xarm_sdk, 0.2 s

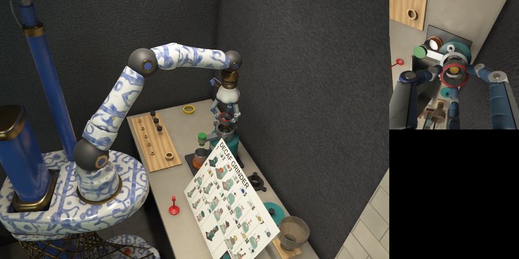R 544 261 1064, 0 -2 -100, 99 11 0, 52, tips 0 -34 146, 30 18 147, -28 17 147. Base. Camera 330 -799 1957, 6 74 -67, 100 -6 2
arm.set_servo_cartesian([544.2, 261.3, 1064.4, 179.9, 0.9, 96.6])
arm.set_gripper_position(310)
arm.move_thumb(0.0, -33.8, 146.5)
arm.move_index(30.2, 17.7, 146.5)
arm.move_middle(-28.3, 17.0, 146.6)
base.move(0.0, 0.0, 0.0)

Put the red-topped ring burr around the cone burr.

arm.set_servo_cartesian([547.2, 258.4, 1041.1, 179.7, 1.0, 96.5])
arm.set_gripper_position(221)
arm.move_thumb(0.0, -21.9, 142.9)
arm.move_index(16.8, 9.0, 142.4)
arm.move_middle(-14.5, 8.1, 141.8)
base.move(0.0, 0.2, 0.0)
